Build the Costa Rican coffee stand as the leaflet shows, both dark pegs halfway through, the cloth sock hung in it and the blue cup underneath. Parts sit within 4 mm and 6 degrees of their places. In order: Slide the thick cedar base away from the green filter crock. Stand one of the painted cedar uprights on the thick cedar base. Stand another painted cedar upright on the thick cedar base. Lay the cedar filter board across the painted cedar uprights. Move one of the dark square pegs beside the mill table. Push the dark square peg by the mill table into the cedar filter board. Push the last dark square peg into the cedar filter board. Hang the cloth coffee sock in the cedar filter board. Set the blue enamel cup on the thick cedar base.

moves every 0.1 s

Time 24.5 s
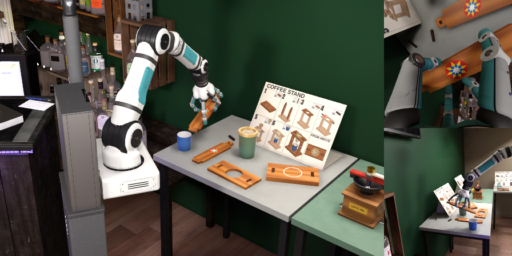C526 R517737780518592534411501545057t500464646i591470644m523533646r481529646l409468644e466628683

Rm503488497r497478493 B460456499
B463459500
B468465500
B475473500
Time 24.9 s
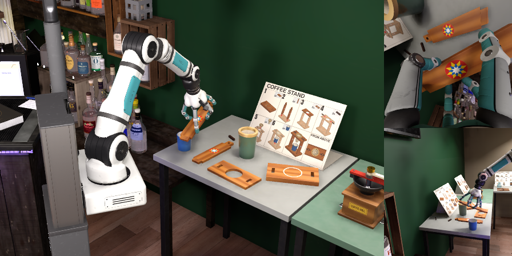C526 R509737759518592534411501545057t500464646i591470644m523532646r481528646l409468644e457629661

B484482500
B493492500
hold
Rm504488497r498479493
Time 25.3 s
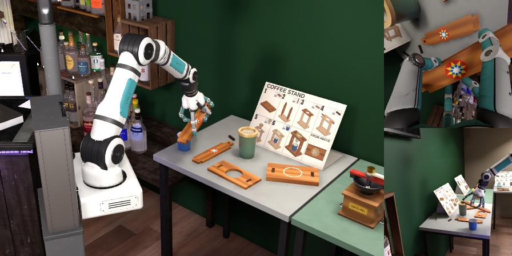C526 R507737756518592534411501545057t500464646i591470644m523533646r481528646l409468644e454629656

hold
hold
R519495492501506500500
R539495487501513499500
